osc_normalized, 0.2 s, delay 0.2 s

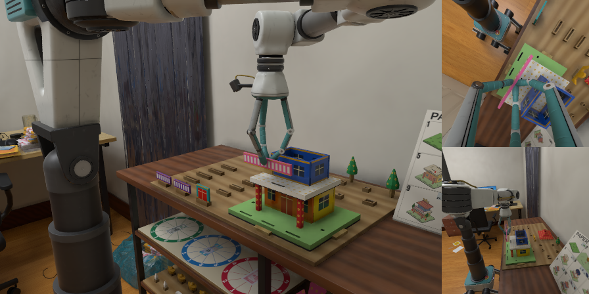R 388 -195 183, -4 0 -100, 100 -1 -4, 2, tips 0 -11 200, 5 3 199, -5 3 199. Base. Camera -214 -733 432, 63 74 -26, 75 -65 -4

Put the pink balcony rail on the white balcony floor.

[0.032, -0.004, -0.034, -0.009, 0.000, 0.000, 1.00, 0.000, 0.000, 0.000, 0.000, 0.000, 0.000, 0.000, 0.000, 0.000, 0.000, 0.000, 0.000]
